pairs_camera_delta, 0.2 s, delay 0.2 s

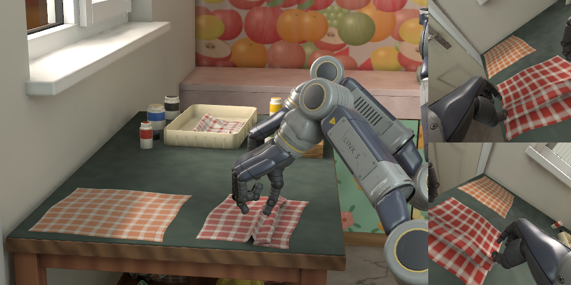R 105 63 1443, -2 99 14, -99 -4 15, 11, tips 15 29 125, 15 65 126, 6 44 74, -10 40 66, -21 39 59. L 73 114 1251, 1 92 38, 99 5 -15, 12, tips 15 -28 124, 15 -66 125, 6 -43 74, -10 -40 66, -21 -39 60. Base. Camera 1278, 0 -97 -26

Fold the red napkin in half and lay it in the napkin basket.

R: position x=+6 y=+6 z=-1 rotation rx=+0.0 ry=+2.4 rz=+0.2 thumb thumb_x=+0 thumb_y=+0 thumb_z=+0 index index_x=+0 index_y=+0 index_z=+0 middle middle_x=+0 middle_y=+0 middle_z=+0 ring ring_x=+0 ring_y=+0 ring_z=+0 little little_x=-1 little_y=+0 little_z=+0 | L: position x=-1 y=+5 z=+3 rotation rx=-0.2 ry=+0.7 rz=-0.6 grip=+1 thumb thumb_x=+0 thumb_y=+0 thumb_z=+0 index index_x=+0 index_y=+1 index_z=+0 middle middle_x=+0 middle_y=+0 middle_z=+0 ring ring_x=+0 ring_y=+0 ring_z=-1 little little_x=-1 little_y=+0 little_z=+0 | base forward=+0 left=+0 turn_left=+0.0
